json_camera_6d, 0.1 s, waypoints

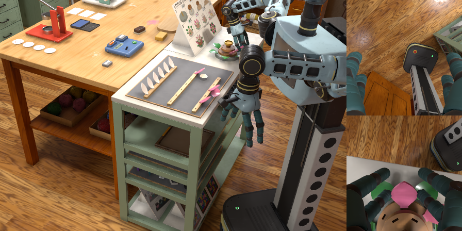R 378 -372 2209, 41 81 43, -27 55 -79, 37, tips 19 -27 131, 19 27 131, -19 27 132, -19 -27 132. L 198 36 1198, -3 81 59, -48 -53 70, 112, tips 19 66 131, 19 -66 131, -19 -66 131, -19 66 131. Base. Camera 1918, 3 -81 -59
{"right": {"position": [0.378, -0.372, 2.209], "rotation": [0.874, -0.206, -0.440, -0.268, 0.551, -0.790], "gripper": 0.037, "thumb": [0.019, -0.027, 0.131], "index": [0.019, 0.027, 0.131], "middle": [-0.019, 0.027, 0.132], "ring": [-0.019, -0.027, 0.132]}, "left": {"position": [0.198, 0.036, 1.198], "rotation": [-0.879, 0.260, -0.399, -0.475, -0.531, 0.701], "gripper": 0.112, "thumb": [0.019, 0.066, 0.131], "index": [0.019, -0.066, 0.131], "middle": [-0.019, -0.066, 0.131], "ring": [-0.019, 0.066, 0.131]}, "base": [0.000, 0.000, 0.000]}

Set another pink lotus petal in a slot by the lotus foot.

{"right": {"position": [0.378, -0.368, 2.212], "rotation": [0.871, -0.204, -0.446, -0.270, 0.559, -0.784], "gripper": 0.037, "thumb": [0.019, -0.027, 0.132], "index": [0.019, 0.027, 0.131], "middle": [-0.019, 0.021, 0.131], "ring": [-0.019, -0.022, 0.130]}, "left": {"position": [0.197, 0.036, 1.198], "rotation": [-0.882, 0.259, -0.394, -0.471, -0.532, 0.704], "gripper": 0.112, "thumb": [0.019, 0.066, 0.131], "index": [0.019, -0.066, 0.131], "middle": [-0.019, -0.066, 0.131], "ring": [-0.019, 0.066, 0.131]}, "base": [0.000, 0.000, 0.000]}
